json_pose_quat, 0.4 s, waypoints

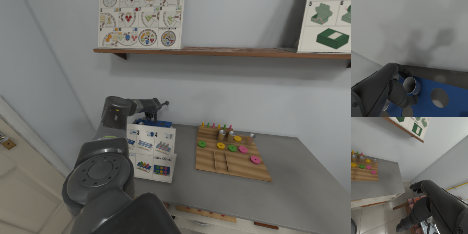R 351 -233 587, 0 0 -100, 100 0 0, 96, tips 15 -12 123, 21 106 124, 4 106 125, -13 107 122, -28 104 102. L 390 763 94, 0 0 -100, -8 -100 0, 49, tips 16 -15 124, 24 -79 125, 7 -79 125, -10 -42 60, -21 -40 54. Base. Head 50 35. Camera 47 70 664, 52 63 -58, 77 -64 0
{"right": {"position": [0.351, -0.233, 0.587], "rotation": [0.002, -0.707, -0.708, 0.000], "gripper": 0.096, "thumb": [0.015, -0.012, 0.123], "index": [0.021, 0.106, 0.124], "middle": [0.004, 0.106, 0.125], "ring": [-0.013, 0.107, 0.122], "little": [-0.028, 0.104, 0.102]}, "left": {"position": [0.390, 0.763, 0.094], "rotation": [0.001, 0.999, -0.040, -0.001], "gripper": 0.049, "thumb": [0.016, -0.015, 0.124], "index": [0.024, -0.079, 0.125], "middle": [0.007, -0.079, 0.125], "ring": [-0.010, -0.042, 0.060], "little": [-0.021, -0.040, 0.054]}, "base": [0.000, 0.000, 0.000], "head": [0.880, 0.619]}

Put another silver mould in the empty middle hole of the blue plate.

{"right": {"position": [0.352, -0.233, 0.587], "rotation": [0.003, -0.707, -0.707, -0.001]}, "left": {"position": [0.390, 0.764, 0.113], "gripper": 0.051, "thumb": [0.015, -0.014, 0.124], "index": [0.024, -0.080, 0.125], "ring": [-0.010, -0.041, 0.065], "little": [-0.022, -0.039, 0.057]}}
